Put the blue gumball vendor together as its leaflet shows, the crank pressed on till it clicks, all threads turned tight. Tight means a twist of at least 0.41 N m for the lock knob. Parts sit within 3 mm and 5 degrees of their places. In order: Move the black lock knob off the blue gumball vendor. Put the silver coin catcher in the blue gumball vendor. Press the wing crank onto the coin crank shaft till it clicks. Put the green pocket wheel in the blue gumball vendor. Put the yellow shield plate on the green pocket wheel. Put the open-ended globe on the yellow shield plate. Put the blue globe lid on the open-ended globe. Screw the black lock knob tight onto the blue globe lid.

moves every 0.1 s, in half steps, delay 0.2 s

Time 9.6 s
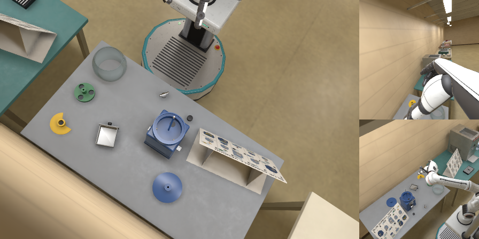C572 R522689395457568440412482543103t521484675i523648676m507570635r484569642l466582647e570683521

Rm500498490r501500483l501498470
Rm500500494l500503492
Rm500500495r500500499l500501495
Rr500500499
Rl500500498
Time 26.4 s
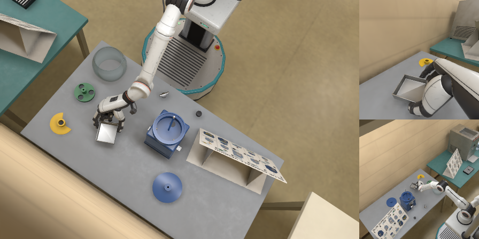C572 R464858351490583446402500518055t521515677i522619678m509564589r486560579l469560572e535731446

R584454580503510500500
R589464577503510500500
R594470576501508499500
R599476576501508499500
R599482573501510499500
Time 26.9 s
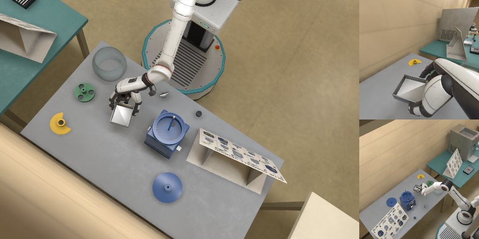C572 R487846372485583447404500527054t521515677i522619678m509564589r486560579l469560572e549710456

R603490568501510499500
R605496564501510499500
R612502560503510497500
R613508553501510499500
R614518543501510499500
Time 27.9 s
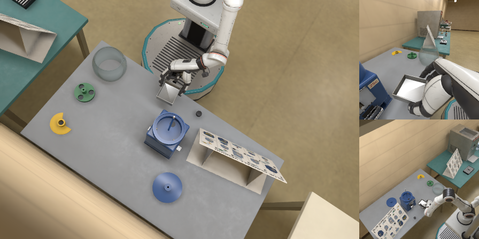C572 R543851396474583451411499546055t522515677i522619678m509564589r486560579l469560572e584708456

R552560437500508497500
R533548443500506497500
R516530460500504497500
R505512483
hold
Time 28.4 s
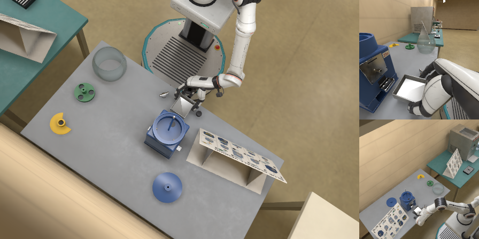C572 R558866381469584455417499556055t522515677i522619678m509564589r485561580l469560572e593726444

hold
R499498501
R496502490
R488508475499504499500
R482512464499506499500
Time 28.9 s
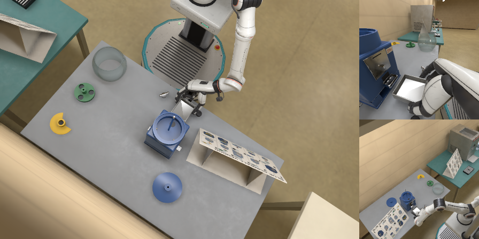C572 R558867380470584454416500555055t522515677i522619678m509564589r485561580l469560572e592727443

R484512462499506501500
R487508471499504501500
R490504482
R493502490
R497506497
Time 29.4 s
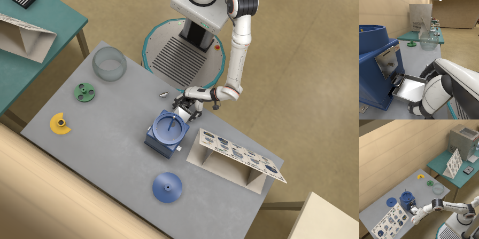C572 R554870371468584456419500559055t522515677i522619678m509564589r485561580l469560572e590733439

R500506500
R500506500
R500504500
R500500497
R501498496
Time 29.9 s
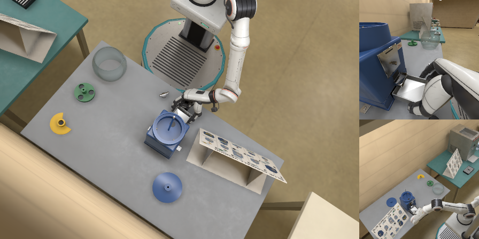C572 R554873369468583455419501559055t522515677i522619678m509564589r485561580l469560572e590735438

R501498496
R498498496
R496496493
R494496492
hold
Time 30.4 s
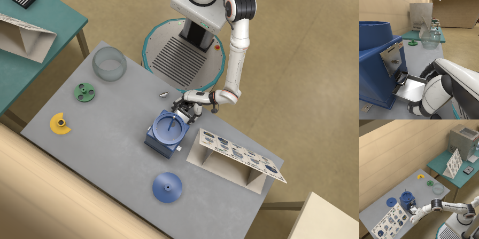C572 R553872368468584455419501559054t523515677i522619678m509564589r485561580l469560572e590736437

hold
hold
R488496489500494500500
R475496477500490500500
R470496471499492499500t501535494
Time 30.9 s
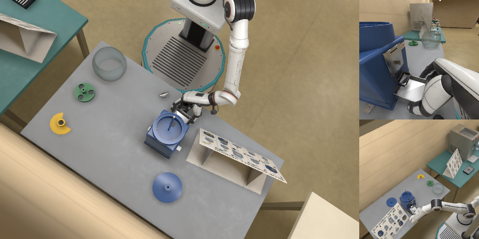C572 R552872366468584455418500558054t523516677i521619678m509564589r485561580l469560572e589737437

R475496474499494499500
R478494474
R483496478
R488498486
hold
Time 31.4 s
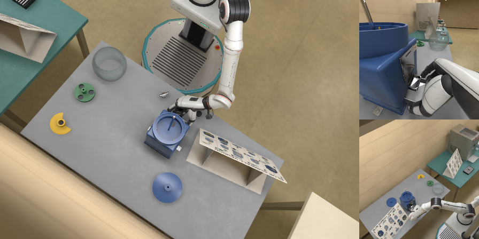C572 R545872358471584454416501554054t522516677i522619678m509564589r485561580l469560572e584738435

hold
hold
hold
R500496503t501518499i501482499
Rt500501500i500499500
R500494503t500499500i500501500
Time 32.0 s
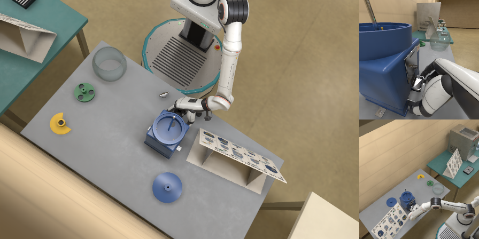C572 R545872357471584454416501554055t522515677i522619678m509564589r485561580l469560572e584739435

R502492504t500499500i500501500
R503476508t500499500i500501500
R506460514t500498500i500502500
R512454522496500502500t500490500i500509500m500499506r500500504l501498505
R518462534492500506500m500499508r500499506l500498504
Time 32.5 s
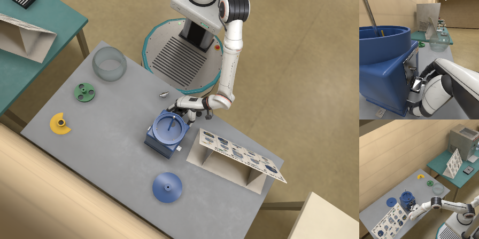C572 R546867359471583453416501554059t522512677i522622678m509564589r485561580l469560572e584734437

R522474538489500509500t500494500i500504500m499499508r501495507l501497508
R519488535489500509500i500499500m499500508r500498507l500499505
R510496521t500501500m500499508r500501505l500501504
R503498508r500501505l500500502
Rl501500502
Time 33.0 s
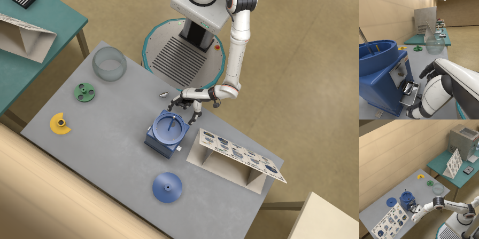C572 R551861366467578446415501553070t522504677i522629678m509562602r486558590l469557581e589728441

Rm500500501
R500498503499500501500t500502500i500498500r500499502l501499503
R506504514494500503500t500507500i500493500
R513512524492500506500t500511500i500489500
R516520527487500507500t500511500i500489500
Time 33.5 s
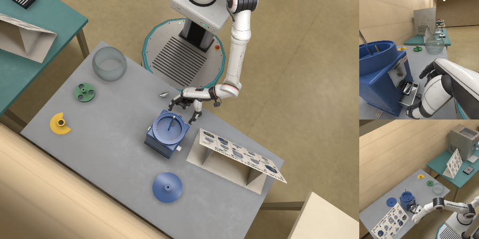C572 R551862367466577445416501554065t522507677i522626678m509562605r486557594l470556584e590728442

R513524524487500507500t500510500i500489500
R509528517t500509500i500488500
R503530508499502501500t500509500i500495500
R497526500t500508500i500495500
R496520496t500505499i501491499m500500499r500500498l500500499
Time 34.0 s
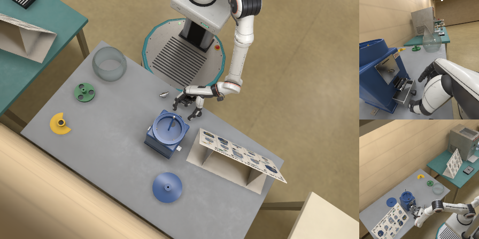C572 R554869371462570440416500554039t522524677i522608678m509562605r486557594l470556585e594735440

R491510492t499500500i500497500m500500501r500500499l501500500
R488504486t500504499i500496499m499500500
R485500481t499500500i499503500m500500501r500500501
R484498476
R481496471
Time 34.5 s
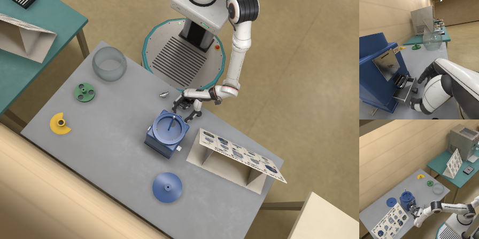C572 R551872368462571441416500554031t521529676i522602678m509562605r486557594l470556585e593739437

R478496471t500499500
R478496471
R481496471
R484496476
R488496486
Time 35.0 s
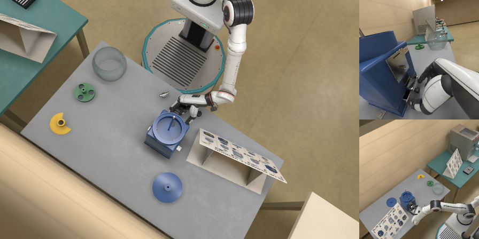C572 R546871358462571441416500554034t521527676i521605678m509562606r486557594l470556585e589741435

R494498494
hold
Rt502501501
Rt503501501i501501501
R499494499t503497501i501504501
R510480518t504490500i502511501
R524462542499496501500t504482500i502519500
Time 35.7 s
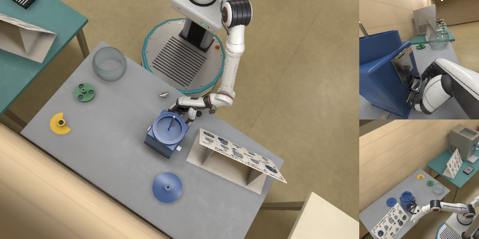C572 R545871358462571441416500554034t520528677i521605678m509562606r486557594l470556585e588742435

R530452559500488500500t500485499i500514499
R523452563500476500500t498493499i499506499
R500460555500466500500i499500500
R480468547500460500500t499501500
R466478539500460500500i500499500
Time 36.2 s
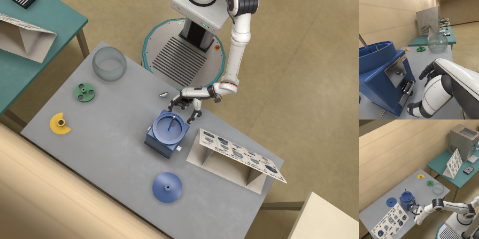C572 R551861369470571436410500543060t522511676i522622678m509562606r486557594l470556585e589724444

R460484536500462500500
R454488536500464500500
R453492538500466500500
R449498542500468500500
R449502545497468500500
